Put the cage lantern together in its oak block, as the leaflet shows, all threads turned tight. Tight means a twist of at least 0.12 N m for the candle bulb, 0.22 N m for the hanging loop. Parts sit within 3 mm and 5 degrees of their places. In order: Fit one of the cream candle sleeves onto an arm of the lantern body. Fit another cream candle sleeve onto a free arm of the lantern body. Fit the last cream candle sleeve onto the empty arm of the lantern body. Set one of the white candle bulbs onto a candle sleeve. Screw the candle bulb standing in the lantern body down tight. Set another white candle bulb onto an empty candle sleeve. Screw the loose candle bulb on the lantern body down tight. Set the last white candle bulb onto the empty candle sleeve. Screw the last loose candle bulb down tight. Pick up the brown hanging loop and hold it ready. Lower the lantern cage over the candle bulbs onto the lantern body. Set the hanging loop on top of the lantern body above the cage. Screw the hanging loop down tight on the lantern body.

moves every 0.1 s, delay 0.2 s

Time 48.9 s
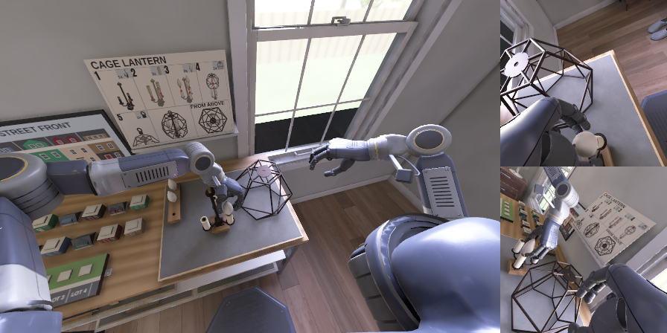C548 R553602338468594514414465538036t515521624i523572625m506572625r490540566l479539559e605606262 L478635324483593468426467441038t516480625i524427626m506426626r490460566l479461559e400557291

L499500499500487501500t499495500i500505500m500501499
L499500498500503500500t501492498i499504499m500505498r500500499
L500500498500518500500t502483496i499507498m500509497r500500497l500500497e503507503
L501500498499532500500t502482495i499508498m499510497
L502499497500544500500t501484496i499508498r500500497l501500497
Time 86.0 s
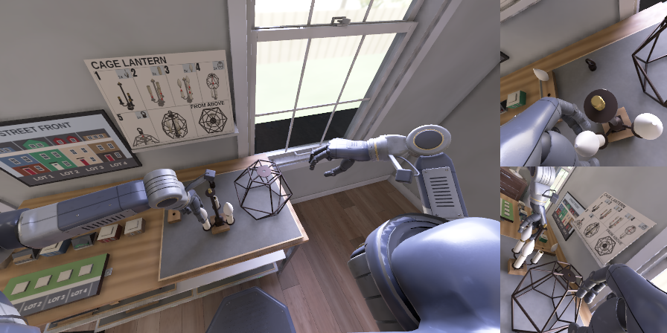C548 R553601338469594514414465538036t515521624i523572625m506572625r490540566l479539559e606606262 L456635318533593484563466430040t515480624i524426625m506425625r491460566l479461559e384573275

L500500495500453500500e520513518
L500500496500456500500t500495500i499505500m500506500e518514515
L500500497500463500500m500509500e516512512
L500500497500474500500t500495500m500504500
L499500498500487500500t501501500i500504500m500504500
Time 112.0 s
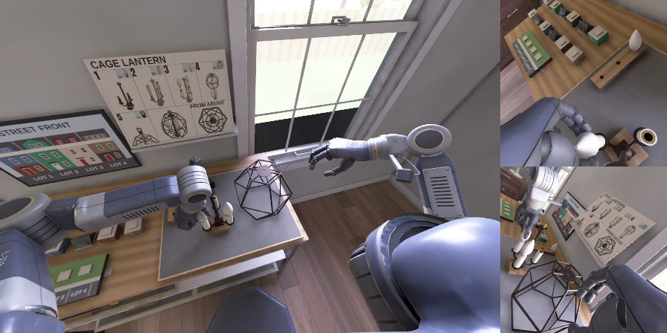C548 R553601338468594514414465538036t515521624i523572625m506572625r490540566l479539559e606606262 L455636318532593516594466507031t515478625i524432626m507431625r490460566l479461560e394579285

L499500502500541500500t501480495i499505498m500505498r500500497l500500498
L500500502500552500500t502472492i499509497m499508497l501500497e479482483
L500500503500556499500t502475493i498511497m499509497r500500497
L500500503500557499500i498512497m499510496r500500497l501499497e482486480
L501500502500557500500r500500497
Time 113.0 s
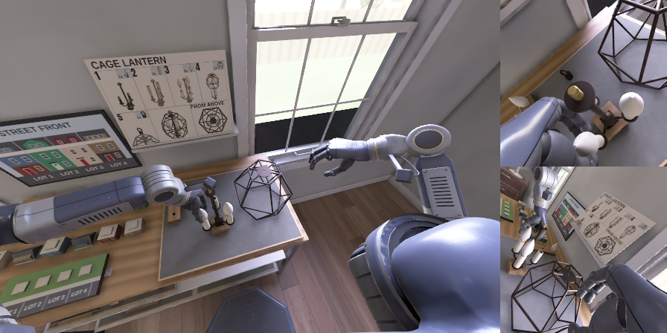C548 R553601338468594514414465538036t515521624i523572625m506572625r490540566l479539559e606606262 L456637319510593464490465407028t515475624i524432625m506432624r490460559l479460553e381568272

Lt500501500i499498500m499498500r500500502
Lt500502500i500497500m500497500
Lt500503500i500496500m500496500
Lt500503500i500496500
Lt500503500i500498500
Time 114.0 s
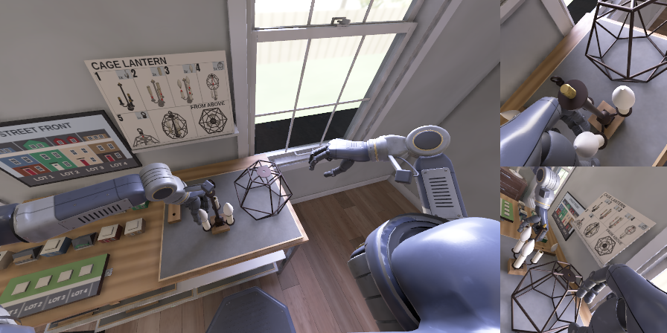C548 R554602338469594514414465538036t515521624i523572625m506572625r490540566l479539559e605606262 L456637318516593467508466406040t515481625i523426625m506426625r490459564l479461557e381568272

L497499497500454500500r500500502e507505510
L498499497500453500500
L499500496500453500500l500500501e515509517
L499500496500453500500e517510518
L499500496500453500500e518513517
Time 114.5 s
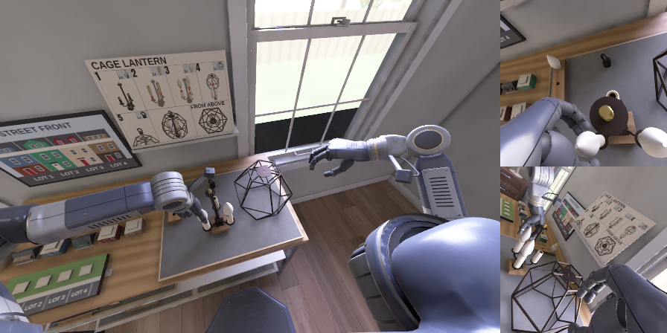C548 R554601338469594514414465538036t515521624i523572625m506572625r490540566l479539559e606606262 L456637318535593491576466445040t515481625i523426625m506425625r490460566l479461559e386571277

L500500496501454500500t500495500i500504500m500504500e519514516
L500500496501461500500t500494500m500505500e516514512
L500500497500470500500i500504500m500505500e513511509
L499500498500483500500t501500500i500504500m500505500
L499500499500497500500t501501500i500504500m500505500
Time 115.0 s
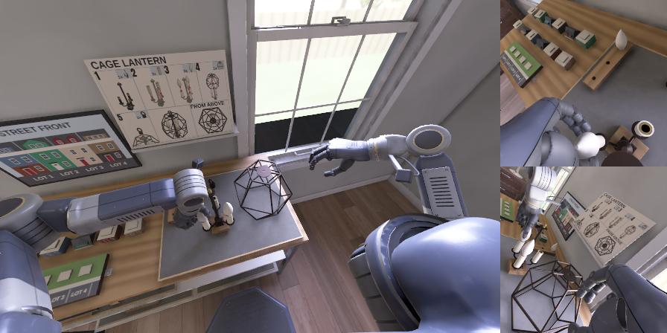C548 R553601338468594514414465538036t515521624i523572625m506572625r490540566l479539559e606606262 L456637318533593516594466505033t514478625i523430625m506430625r490460566l478461560e394578284

L498500500500511500500t501499500i500502500m500501500
L498499501500522500500t501487497i500503499m500503498r500500499l500500499
L499499501500531500500t502476494i499508498m500507497r500500497l501500497e488486492
L499499502500538500500t502469490i499512496m500512495
L499499502500542500500r500500497l501499497
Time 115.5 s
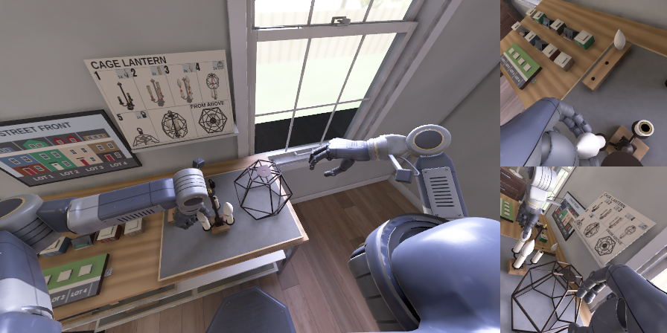C548 R553601338469594514414465538036t515521624i523572625m506572625r490540566l479539559e606606262 L456637318535593507592466482029t515476624i523432625m506433625r490460565l479461559e391575283

L499500501500541499500i498514496m499513495r500500497l501499497e486489485
L500500501500535499500
L500499500500527500500t500473491r500500497l500500498
L500499499500516500500t499474491i499513496m500511496r500500497l500500498
Lt497475492i499513497l500500498
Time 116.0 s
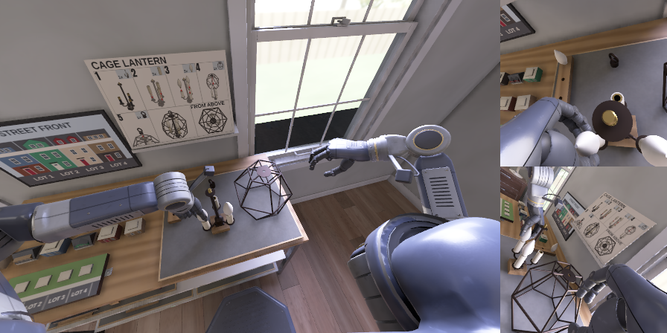C548 R554602338469594514414465538036t515521624i523572625m506572625r490540566l479539559e606606262 L456637318531593482559466426027t518475624i523432625m505434624r490460560l479460554e384571276

Lt496476493i499512497m501509497r499499498l500499498
Lt496477493
L500499499500503499500t495478493r500499498l500499499
L501499500500517499500t495479494i499511497m500509497r500499499l500499499e496496495
L502499501500529500500t494480494m500508497
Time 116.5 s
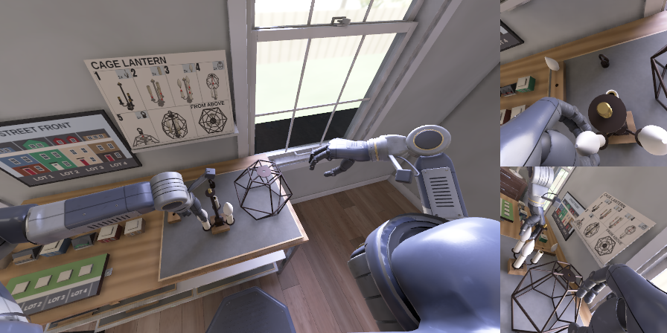C548 R554602338469594514414465538036t515521624i523572625m506572625r490540566l479539559e606606262 L455637318531593481556466425027t518475624i523432625m506434625r490459557l479459552e384570275

L502499500500522500500r500499499
L501499499i500510498r500499499
L501499499500502499500t492480494
Li499511497
L500499499500503499500
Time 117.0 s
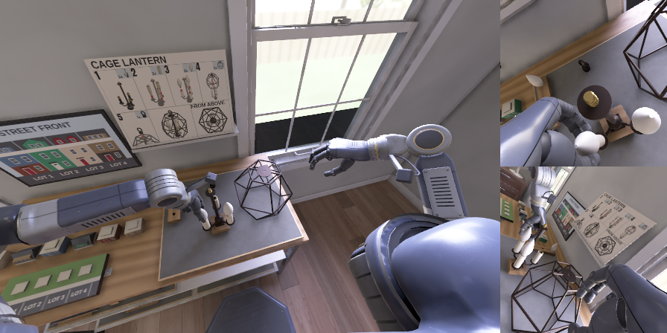C548 R554601338469594514414465538036t515521624i523572625m506572625r490540566l479539559e606606262 L456637319524593473534466412027t518475624i524432625m505434625r490458556l478458551e382569274

L501499499500512498500e496497495
L501499499500521498500t490480494i499510498
L501499499500516498500
hold
Lt500483495i498511497m501506498
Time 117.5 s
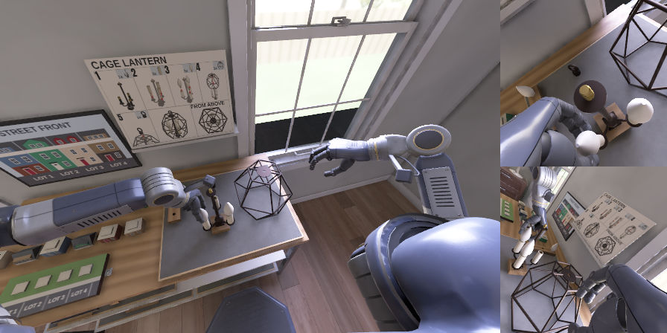C548 R554601338469594514414465538036t515521624i523572625m506572625r490540566l479539559e606606262 L456637319520593469515466407025t511473624i524431625m506435624r490457556l478458551e381568272

L500500498500501500500t504488497i499508498m501504499
L500500498t507492498i499506498m500502499
Lt505495499i499505499m500501500
L500501498500499501500t501498500i499502500
L500501498500498501500t499500500i499500500m500499500
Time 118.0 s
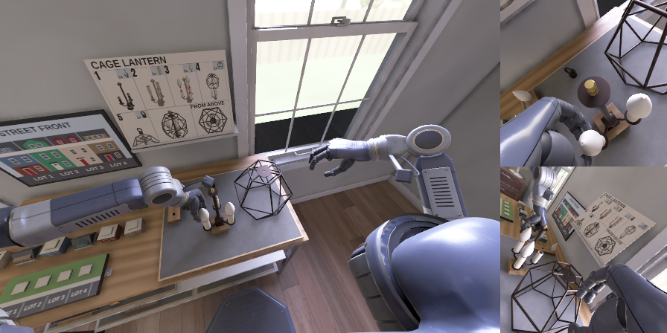C548 R554601338469594514414465538036t515521624i523572625m506572625r490540566l479539559e606606262 L456637319520593469513466407022t507471623i525432625m506437624r490457556l478458551e381568271

L500500498500497501500t499502500i500498500m500498500
L500500498500496501500t500503500i500497500m500496500
L499500498500487500500t500504500i500496500m500496500
L499500498500477500500t505507501i500494500m500491501r500500503l500502504e504500506
L499500498500472500500t507506501i500497500m500491501r500501504l500501503
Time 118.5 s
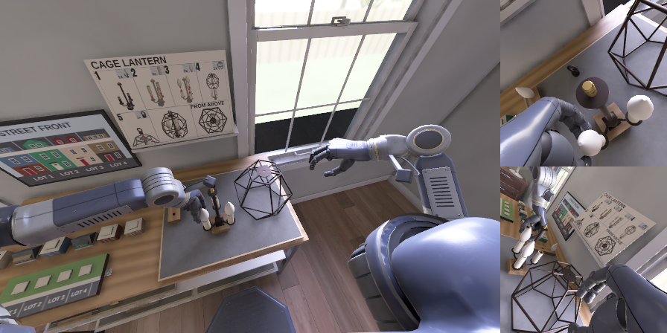C548 R554601338469594514414465538036t515521624i523572625m506572625r490540566l479539559e606606262 L456637318523593472528466410030t506475623i524427625m506432624r490457556l478458551e381569272

L498500498500473500500t507505501r500502507l501502506
L499499498500483500500t505502501m500498500r500501504
Li499501500r500500504l500500503
Lm500501500r500500502l500500502
Lt501500500r500500502l500500502
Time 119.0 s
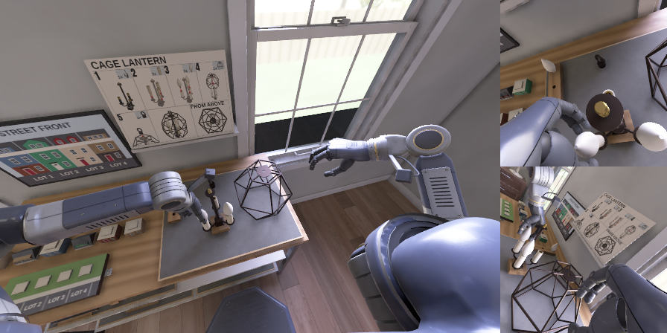C548 R553602338469594514414465538036t515521624i523572625m506572625r490540566l479539559e606606262 L456637318531593480555466424040t514481624i524425625m506425625r490459563l478460558e383570275

L499498499r500500502
L499488499r500500502
L500475499t500504500i500496500m500496500r500501501e500485501
L499462500e498478500
L497455502501501500500e498477497
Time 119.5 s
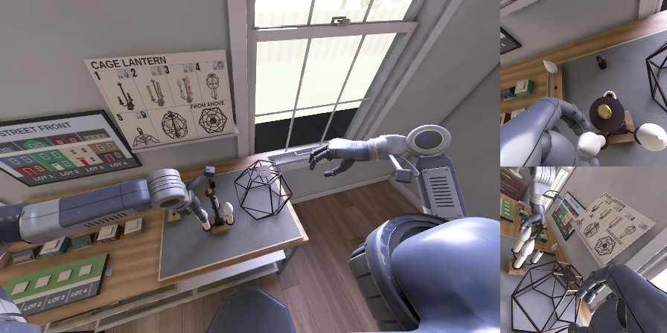C548 R554602338469594514414465538036t515521624i523572625m506572625r490540566l479539559e606606262 L456630318531593480554466423043t515482624i523424625m506423625r490460566l479461559e383567275

L491461508502502501500e497481495
L482472516502503501500e494488491
L471488528504505501500e492496487
L463503537507507502500e491505486
L459515541509508503500e491514487
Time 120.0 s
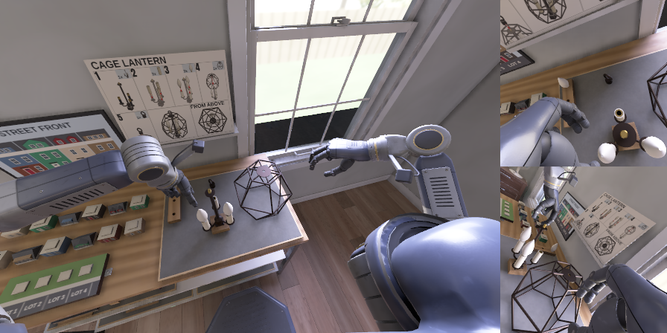C548 R553601338468594514414465538036t515521624i523572625m506572625r490540566l479539559e606606262 L448614327528594483551470419047t514484624i523422625m506421625r490460566l479461559e380558271

L458522541509509503500e492517487
L458528540510509503500e494521489
L459530540510509502500e496525491
L460530540510509502500e499524495
L461532539510508502500e502523499
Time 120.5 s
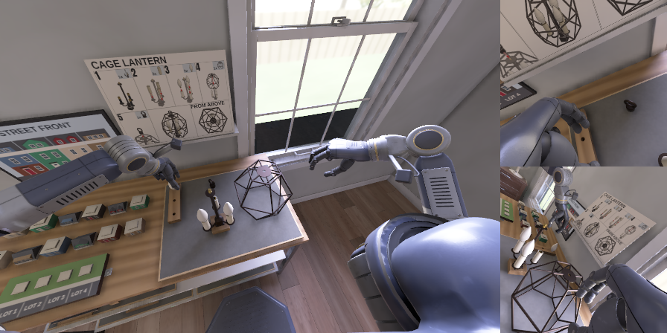C548 R554601338469594514414465538036t515521624i523572625m506572625r490540566l479539559e606606262 L426627350522597494538486408047t514484624i523422625m506421625r490460566l479461559e377568265

L463534536509507501500e506526504
L466534533508506501500e509525508
L476529524
L485522514503501500500
L494512506
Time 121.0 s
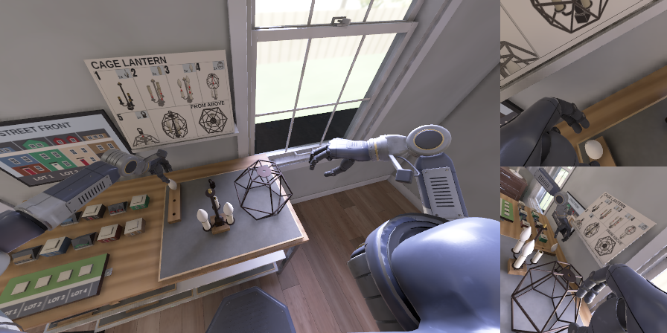C548 R554601338469594514414466538036t515521624i523572625m506572625r490540566l479539559e606606262 L407644369520598504527499404047t514484624i523422625m506421625r490460566l479461559e380580267

L498504501
L501500499
hold
hold
hold
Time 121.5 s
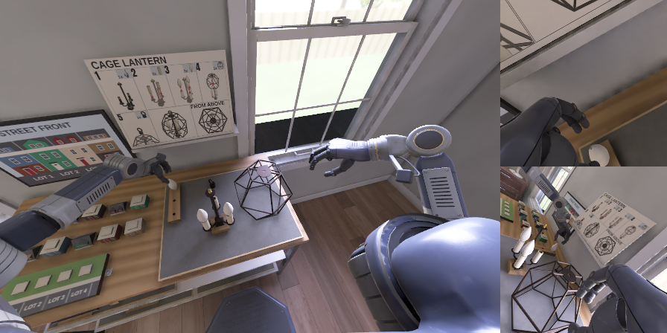C548 R554601338469594514414465538036t515521624i523572625m506572625r490540566l479539559e606606262 L406647371520598506526500404047t514484624i523422625m506421625r490460566l479461559e381582268

hold
L501499500
hold
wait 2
L499509498t501497500i500501500m500501500
L498519497t501492499i500503499m500503499r500500499l500500499
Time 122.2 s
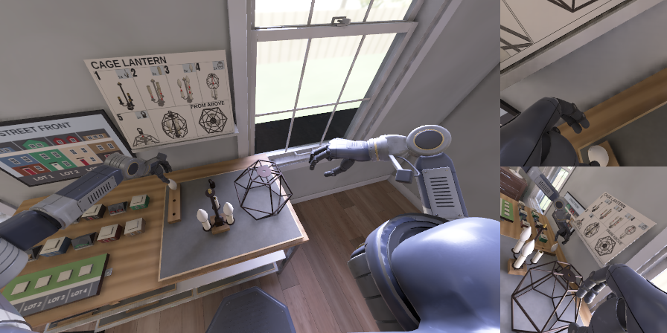C548 R554601338469594514414465538036t515521624i523572625m506572625r490540566l479539559e606606262 L406647371520598506526500404047t514484624i523422625m506421625r490460566l479461559e381582268

L499527497t501497500i500501500m500501500r499500500l501500500
L500530498t500494499i500503500m500503500r500500499l500500499e507512504
L500526498t500495501i500506501m500506501r500500501l500500501e507510505
L499518499t500490500i500511500m500511500e506509503
L500510499t500491500i500512500m500512500e504506502
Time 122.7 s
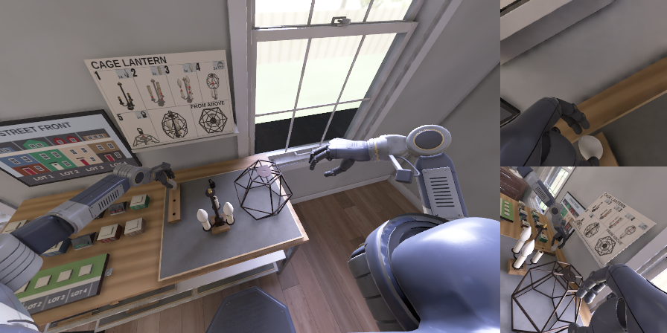C548 R554602338469594514414465538036t515521624i523572625m506572625r490540566l479539559e606606262 L406662371520598505526500404034t515476624i523427626m506427625r490460566l478461559e384588269

Lt500499499i500500499m500500499e502502502
L500501498499500501500t500493498i500500499m500499499r500500498l501500499
Lt501486496i499502498m500501498r500500497l501500497
Lt501486497i499506499m500504499
Lt501487497i499508499m500506498r500500497l501500497
